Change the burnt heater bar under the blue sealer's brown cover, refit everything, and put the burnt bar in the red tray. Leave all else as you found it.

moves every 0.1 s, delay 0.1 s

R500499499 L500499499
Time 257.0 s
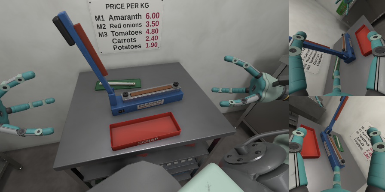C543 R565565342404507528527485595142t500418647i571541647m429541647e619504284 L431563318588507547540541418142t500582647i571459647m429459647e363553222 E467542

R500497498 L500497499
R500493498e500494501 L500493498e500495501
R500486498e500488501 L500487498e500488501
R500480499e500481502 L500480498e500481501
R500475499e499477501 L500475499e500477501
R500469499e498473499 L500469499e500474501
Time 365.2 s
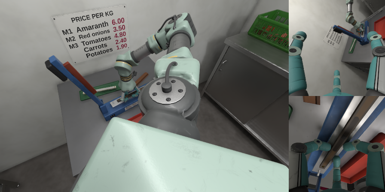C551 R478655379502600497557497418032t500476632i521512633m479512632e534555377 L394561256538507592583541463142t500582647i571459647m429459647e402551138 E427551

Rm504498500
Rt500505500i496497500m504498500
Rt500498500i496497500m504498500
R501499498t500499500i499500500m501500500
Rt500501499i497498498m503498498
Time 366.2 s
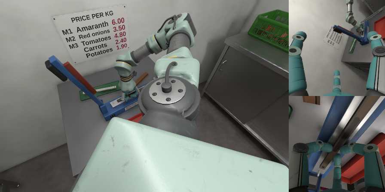C551 R478655379502600497557497418016t500480632i511509630m488509630e534555377 L394561256538507592583541463142t500582647i571459647m429459647e402551138 E427551

Rm503496498
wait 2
Ri498495498m502495498
R501498499
R501498499500500501500
R501497499
R501497499499500501500
R501496499499500501500i499494498
hold
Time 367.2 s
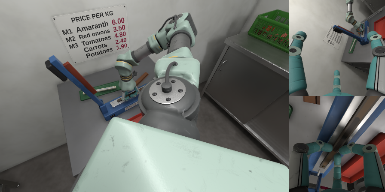C551 R478655379501600497557497418015t500481632i510509630m489508631e535555376 L394561256538507592583541463142t500582647i571459647m429459647e402551138 E427551

R501495499499500502500
R501495499499500502500
R501494499499500503500
hold
Ri500494499m501495498
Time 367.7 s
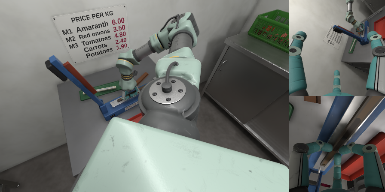C551 R478654379498600495557497418015t500480633i510508630m489508630e536554376 L394561256538507592583541463142t500582647i571459647m429459647e402551138 E427551

hold
hold
R501498498500503500500i501495499m500495498
R502498496500506500500
R502498495500507500500t500506497i498497498m502497498
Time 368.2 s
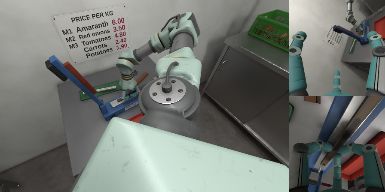C551 R478653379498600495555497417015t500480633i511508630m489508630e537554376 L394561256538507592583541463142t500582647i571459647m429459647e402551138 E427551

R503498495500507500500
R502499496501505499500
R501501497502503498500m501497498
R501503498502501497500
R500503498502500497500t500504498i499497499m501497499
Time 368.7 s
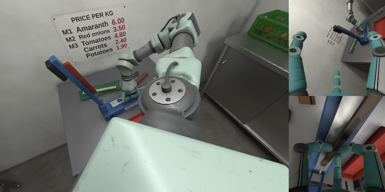C551 R478654378499600496548497412015t500481633i510508630m490509630e536554376 L394561256538507592583541463142t500582647i571459647m429459647e402551138 E427551

Rt500501499i500499499m500499500
Rt500499500i501500500m499500501
Rt500498500i502501500m498501501
Rt500497500i503501500m497501501
Rt500498500i502501500
R501499499m498501500
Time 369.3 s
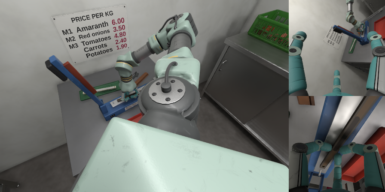C551 R478655378501600497548497412018t500478633i512509630m489509630e535554377 L394561256538507592583541463142t500582647i571459647m429459647e402551138 E427551

Rt500501500
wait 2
Rt500498500i503501500m498501500
R501498499t500497500
Rt500497500i502501500m498501500
hold
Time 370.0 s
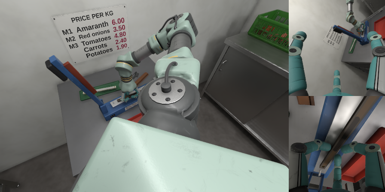C551 R478655378501600497548497412024t500476633i515511630m485511630e535554376 L394561256538507592583541463142t500582647i571459647m429459647e402551138 E427551

R500497499t500501500i502501501m498501501
R500496499i503501502m497500502
R501491499i504501502m496500502
R501484499
R503478500t500499500i503500501m497501501
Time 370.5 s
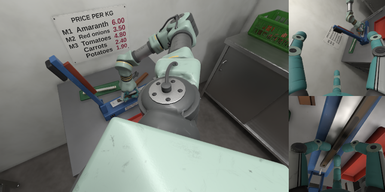C551 R478653378501600497548497413028t500477633i518512632m482511632e536554376 L394561256538507592583541463142t500582647i571459647m429459647e402551138 E427551

R505475501
R514475506
R525477512
R533483517
R535491517
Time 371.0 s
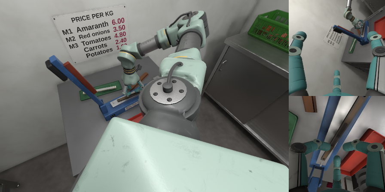C551 R484643381501600498548497412031t500476633i520512633m480512633e544552374 L394562256538507592583541463142t500582647i571459647m429459647e402551138 E427551

R529499514
R520504509
R510505504
hold
hold
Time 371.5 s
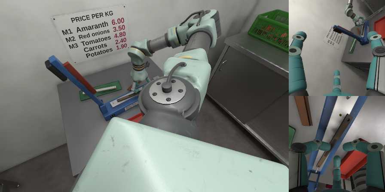C551 R494644387501600497548497412031t500476633i520512633m480512633e552550370 L394561256538507592583541463142t500582647i571459647m429459647e402551138 E427551

hold
R501498499
hold
R501500499
R501503499
R502508499
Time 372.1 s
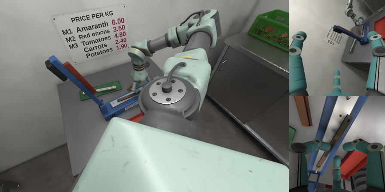C551 R494644387501600497548497412031t500476633i520512633m480512633e552550370 L394561256538507592583541463142t500582647i571459647m429459647e402551138 E427551

R504513500
R505518500499500501500
R504520500
R503518500
R501513500
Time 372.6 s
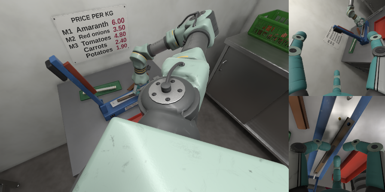C551 R495651387501600496548497413031t500476633i520512633m480512633e550551371 L394561256538507592583541463142t500582647i571459647m429459647e402551138 E427551

R501507499
hold
hold
hold
Rt500506500i495498500m504497500
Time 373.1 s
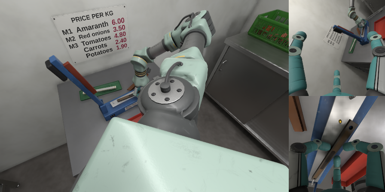C551 R495655387500600496548497413031t500476633i520512633m480512633e548551372 L394561256538507592583541463142t500582647i571459647m429459647e402551138 E427551

hold
Rt500506500i495497500m504497500
Rt500499499i499499499m501500499
Rt500501498i497498497m503498497
Rt500504497i494496496m506496496
Rt500506497i493495495m507496496
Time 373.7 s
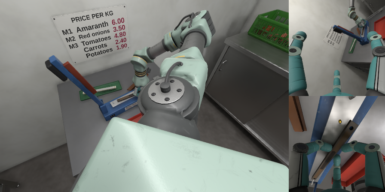C551 R495655387500600496548497413022t500480632i516510632m484510631e548551372 L394561256538507592583541463142t500582647i571459647m429459647e402551138 E427551

hold
Rt500506497i495496497m505496497
Rt500507497i496495498m503496498
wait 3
R500496499501500498500
R500492498503500496500
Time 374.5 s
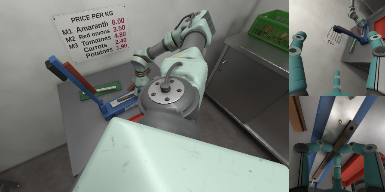C551 R495655387500600496548497413016t500481632i512509631m488509630e548551372 L394561256538507592583541463142t500582647i571459647m429459647e402551138 E427551

R499486498505500492500t500507496i497494497m502495498
R498481497506500489500
R496477496508500485500
R494474496509500483500
R492472495510500482500
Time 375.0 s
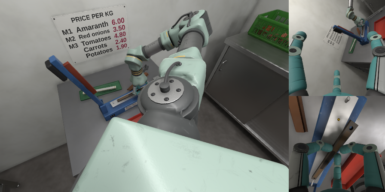C551 R495649387514599504548497412016t500481633i512509631m488509630e545551373 L394561256538507592583541463142t500582647i571459647m429459647e402551138 E427551

R490472494511500481500i498494497m501495498
R489472492511500481500
R488474491511500481500
R487476491509500482500
R488480492508500484500t500507495i499494498m500494499
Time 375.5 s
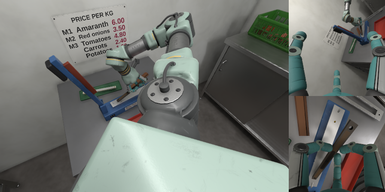C551 R491636385544588521547498412016t500481633i512508631m488508630e528555378 L394562256538507592583541463142t500582647i571459647m429459647e402551138 E427551

R489485493506500489500
R491489494504500493500t500506496i496496496m504496497
R494492495
R496492496
R500493498498499502500
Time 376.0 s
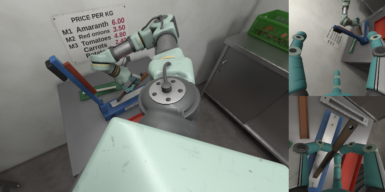C551 R488630383555579526546498411015t500480632i511508630m490508630e519556379 L394561256538507592583541463142t500582647i571459647m429459647e402551138 E427551

R503492500497499506500
R508491503495500509500
R512491504495500511500
R511493504496501509500t500507497i500496500
hold
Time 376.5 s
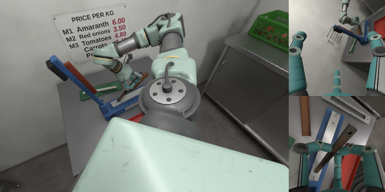C551 R489628384548585523547497412013t500480632i508508628m490508630e528554378 L394562256538507592583541463142t500582647i571459647m429459647e403551138 E427551

R504497500
Rt500506496i502496499m501496498
R501498500500500500500i502496499m499498499
Rt500503498i503495500m497501502
R502498499i503495500
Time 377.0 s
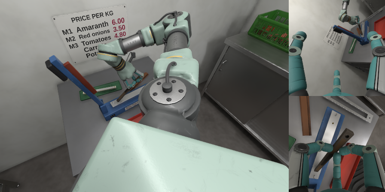C551 R490627384544587521547497412012t500482632i509510630m491505628e531553377 L394561256538507592583541463142t500582647i571459647m429459647e402551138 E427551

hold
R500498498
R498498497
R496498497t500506498i498495499m502499500
R495498496t500506497i497495498m502499499
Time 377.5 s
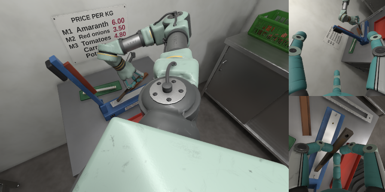C551 R489627384544587521546497411015t500481633i512509631m489506630e530553378 L394561256538507592583541463142t500582647i571459647m429459647e402551138 E427551

R495499496i496494497
R496499496t500504498i497494497
R498499496t500503498i499495498m499500501
Rt500503499i500497499m498501502
Rt500499501i504503502m496503503
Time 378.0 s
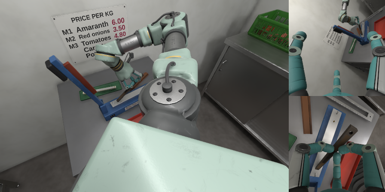C551 R488627383544587521547497412009t500485631i510505630m490505629e529554378 L394562256538507592583541463142t500582647i571459647m429459647e402551138 E427551

Ri504503503
Rt500499501
hold
Rt500498500i502501500m498501500
R500497498t500490500i509505500m491505500
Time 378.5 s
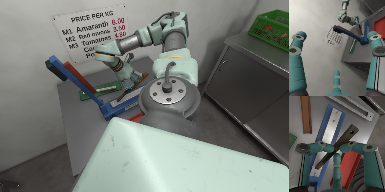C551 R488627383544587521547497412016t500484632i514508633m487508632e529554378 L394561256538507592583541463142t500582647i571459647m429459647e402551138 E427551

R499496497t500488500i510506500m489506500
R497497496501500500500
R496501495503500499500
R495505493505500498500i502501500
R494507491507500497500
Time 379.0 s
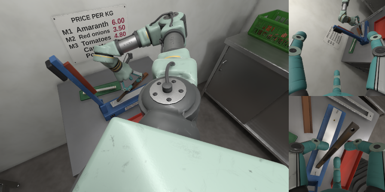C551 R486627382544587522547499412039t500472632i523514633m476514632e527554378 L394561256538507592583541463142t500582647i571459647m429459647e402551138 E427551

R493508491507500498500
R493507492506499498500
R496505494504499498500
hold
hold
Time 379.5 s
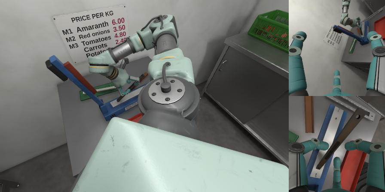C551 R484631379547583530548505412040t500472632i524514633m476514632e520556379 L394562256538507592583541463142t500582647i571459647m429459647e402551138 E427551

R501498499
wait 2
R502500500500501501500
R503503500
R506506501500502501500
R507508501t500502500i499499500m501499500
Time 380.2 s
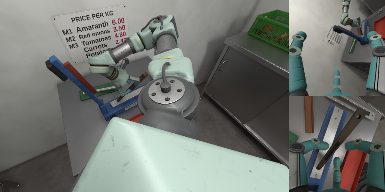C551 R484631379547583530547505412040t500472632i524514633m476514632e520557379 L394561256538507592583541463142t500582647i571459647m429459647e402551138 E427551

R507508501t500503500i498499499
R505506501t500502500i499499500
R504503500i498499499m502499499
R502501500t500503499i495497498m505497498
Rt500499500i499500500m501500500
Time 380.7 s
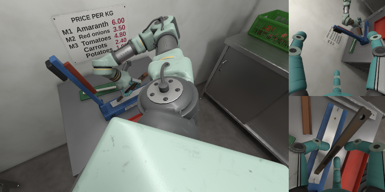C551 R486635380547583529546505411037t500474632i523513632m477513632e521557379 L394561256538507592583541463142t500582647i571459647m429459647e402551138 E427551

Rt500500501i500500501m500500501
Rt500508501i497498502m506497502
Rt500510500i497498501m508495501
Rt500505500i496497500m504497500
Rt500498499i495497499m501499499
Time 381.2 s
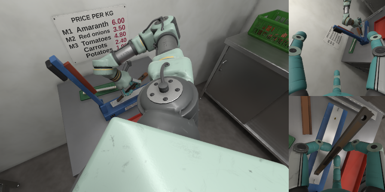C551 R486635380547583529546505411025t500481633i519511633m482510633e521557379 L394561256538507592583541463142t500582647i571459647m429459647e402551138 E427551

Rt500500498i497498498m503498498
Rt500504497i495497496m506496496
Rt500507496i492495494m509494494
Rm508495495
Rt500507497i494496497
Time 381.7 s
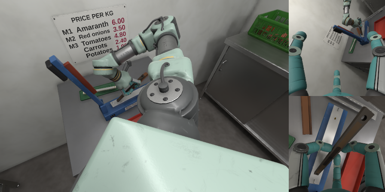C551 R486635380547583529546505411019t500481632i514509631m486508631e521557379 L394561256538507592583541463142t500582647i571459647m429459647e402551138 E427551

Ri497496498m505496497
Rm504496498
Rt500507496m503495498
hold
hold
R502498496500503500500
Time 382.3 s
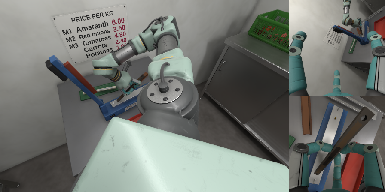C551 R486635380547583529546505411016t500481632i512509630m489508630e521557379 L394561256538507592583541463142t500582647i571459647m429459647e402551138 E427551

R502498493500507500500i498495499
R502498488500514499500
R502497483500522498500
R500496478500528497500
R497495475500532496500
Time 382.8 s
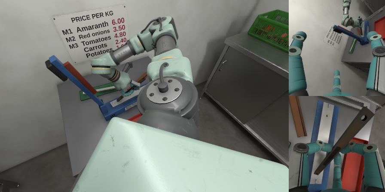C551 R487635374555582517522505403016t500481632i512509631m489508631e518558379 L394561256538507592583541463142t500582647i571459647m429459647e402551138 E427551

R493494475499534494500t500508495i498494497m502494497
R488493477498534491500
R484491481497532489500
R482491486496528489500
R482491492496522490500
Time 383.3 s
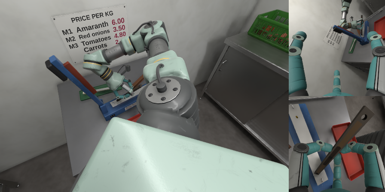C551 R483632365565575486476503403016t500481632i513508631m489508630e511561379 L394561256538507592583541463142t500582647i571459647m429459647e402551138 E427551

R484491496496516492500
R489494499497509494500i498494498m501494498
R496496499498504497500
hold
hold
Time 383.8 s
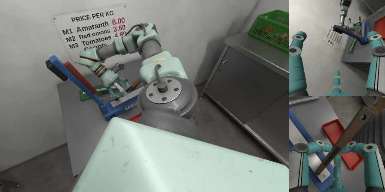C551 R478629363568567470458502409016t500481632i513508631m489508631e504563378 L394562256538507592583541463142t500582647i571459647m429459647e403551138 E427551

hold
Ri499495498m501494498
R501499499
R501499499
hold
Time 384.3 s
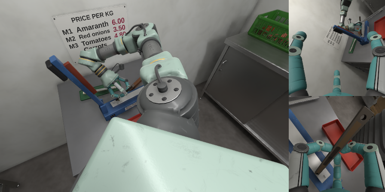C551 R478629363568567470458502409016t500481632i513508631m489508631e503563378 L394561256538507592583541463142t500582647i571459647m429459647e402551138 E427551

Rt500508494i500494499
hold
hold
R501489499t500507497i495497496m505496496
R502480498
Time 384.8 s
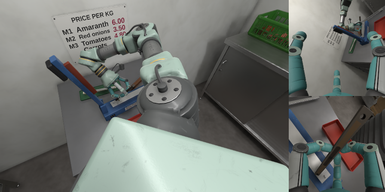C551 R478628363568567470458502409016t500481632i513508631m489508631e504562378 L394561256538507592583541463142t500582647i571459647m429459647e402551138 E427551

R507476492498498503500
R515481484495494507500
R526493473492488516500
R534505466491483525500
R535515464492480532500
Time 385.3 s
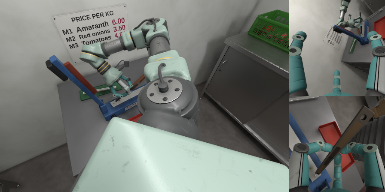C551 R484623357562573472468491406015t500481632i512509630m489508630e512559379 L394562256538507592583541463142t500582647i571459647m429459647e403551138 E427551

R531522466494478535500
R526528470496476536500
R523532474498475535500
R519537478501474535500i497496498e544480486
R517542481503473534500e535486487
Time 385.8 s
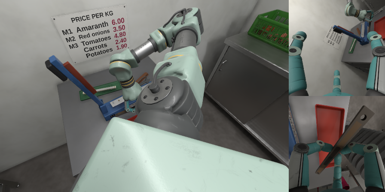C551 R496636344525595483514479403015t500481632i512509630m489508630e539550376 L394561256538507592583541463142t500582647i571459647m429459647e402551138 E427551

R513545484504474529500
R510543488504477523500
R506535492503484514500
R503524495501490507500
R501512498
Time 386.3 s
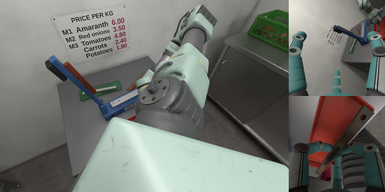C551 R500655339494599490551495414015t500481632i512509630m490509630e547548373 L394561256538507592583541463142t500582647i571459647m429459647e402552138 E427551

R501504499500498501500
hold
hold
R501498499
hold
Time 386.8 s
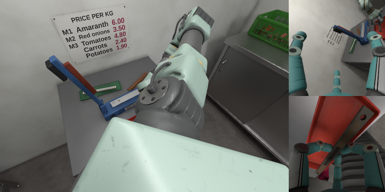C551 R500657339492599490554496416015t500481632i512509630m490509630e545549373 L394561256538507592583541463142t500582647i571459647m429459647e402552138 E427551

hold
hold
R499498499
hold
R500499499
R501499499
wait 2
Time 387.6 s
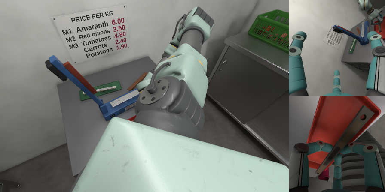C551 R500657339492599490554496416015t500481632i512509630m490509630e545549373 L394562256538507592583541463142t500582647i571459647m429459647e402552138 E427551

R501501499
R501504500
R500510501500501501500
R499514502
R499518502500501501500
R500521502
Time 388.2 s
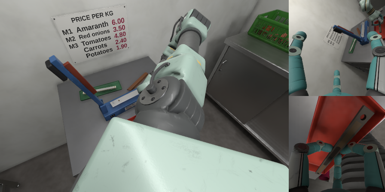C551 R499662340492599490553496415015t500481632i512509630m490509630e542552375 L394562256538507592583541463142t500582647i571459647m429459647e402552138 E427551

R500521500
R500519499
R501513499
R500508499t500505497i497497498m503496497
R501503499500501500500t500502499i499499499m501499499
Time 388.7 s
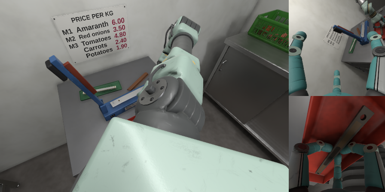C551 R499670340491599490553496415015t500481632i512509630m490509630e537557376 L394562256538507592583541463142t500582647i571459647m429459647e402552138 E427551

Rt500499500i501500500m499500500
Rt500498500i502501500m498501500
Rt500498500i502501500m498501500
Ri502501500
hold
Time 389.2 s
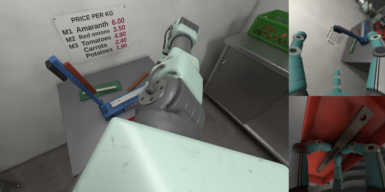C551 R499671340491599490552496415020t500479633i513510630m488510630e537558376 L394561256538507592583541463142t500582647i571459647m429459647e402551138 E427551

hold
Ri502500501m497500501
Rt500501500i503500502m496500502
Rm496500502
hold
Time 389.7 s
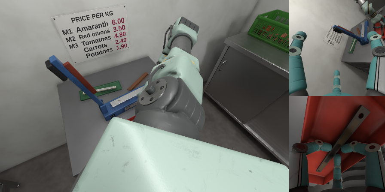C551 R499671340491599490552496415023t500479633i516510631m485510632e537558376 L394562256538507592583541463142t500582647i571459647m429459647e402551138 E427551

R501497499i501500501
R501491499
R501483499
R501475498m499500500
R501470500t500497500i503502500m496502500
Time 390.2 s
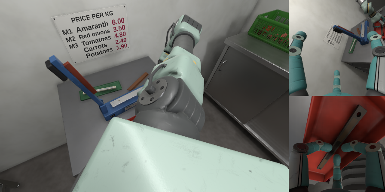C551 R499667340491599490552496415024t500479633i517510632m483510632e538556375 L394562256538507592583541463142t500582647i571459647m429459647e402552138 E427551

R503469504501500501500
R505470511501501502500t500497500i503501500
R502469523503502506500
R494468535506504510500i501500500e533474483
R482469546509505514500e529479484
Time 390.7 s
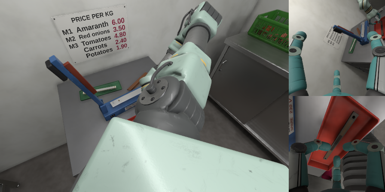C551 R499652348485599494550502413031t500476633i520512632m479512633e553543370 L394561256538507592583541463142t500582647i571459647m429459647e402552138 E427551

R471474552511506517500e521490488
R462481555510506516500e507502496
R456487555509507513500e495511504
R452491553506507507500e480516512
R450495551503507502500e469519517
